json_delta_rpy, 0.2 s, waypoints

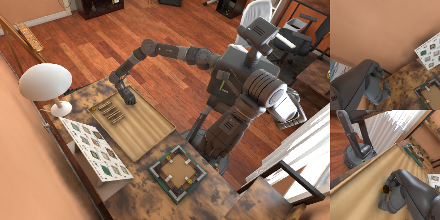R 250 -587 5, 1 0 -100, 3 100 0, 12, tips 17 27 107, 18 65 108, 7 44 74, -10 40 66, -21 39 59. L 581 34 621, 0 0 -100, -97 25 0, 6, tips 17 -32 106, 18 -62 108, 6 -43 74, -10 -41 66, -22 -39 59. Base. Camera 893 35 1145, -53 -27 -81, -56 82 8

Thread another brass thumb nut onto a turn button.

{"right": {"position": {"x": 0.0, "y": -0.3, "z": 0.1}, "thumb": {"thumb_x": 0.0, "thumb_y": 0.0, "thumb_z": -1.0}, "index": {"index_x": 0.0, "index_y": -1.0, "index_z": -1.0}, "middle": {"middle_x": 0.0, "middle_y": 0.0, "middle_z": 0.1}, "ring": {"ring_x": 0.0, "ring_y": 0.0, "ring_z": -0.1}, "little": {"little_x": 0.2, "little_y": -0.1, "little_z": 0.0}}, "left": {"position": {"x": 0.1, "y": -0.1, "z": 0.0}, "thumb": {"thumb_x": -0.4, "thumb_y": 0.0, "thumb_z": 0.5}, "index": {"index_x": -0.3, "index_y": 0.4, "index_z": -0.1}, "middle": {"middle_x": 0.0, "middle_y": 0.0, "middle_z": 0.1}, "ring": {"ring_x": 0.0, "ring_y": -0.1, "ring_z": -0.1}, "little": {"little_x": 0.2, "little_y": 0.1, "little_z": 0.0}}}
